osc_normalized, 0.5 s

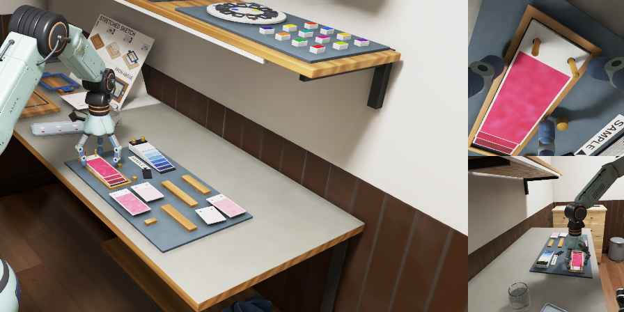R 407 341 33, 0 0 -100, 99 12 0, 83, tips 0 -50 147, 41 25 147, -42 25 147. Base. Camera -144 -1111 833, 53 72 -44, 83 -54 10

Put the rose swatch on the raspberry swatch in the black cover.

[0.002, -0.277, 0.197, 0.000, 0.000, 0.000, -0.21, 0.000, 0.006, -0.006, 0.000, 0.000, 0.000, 0.000, 0.000, 0.000, 0.000, 0.000, 0.000]
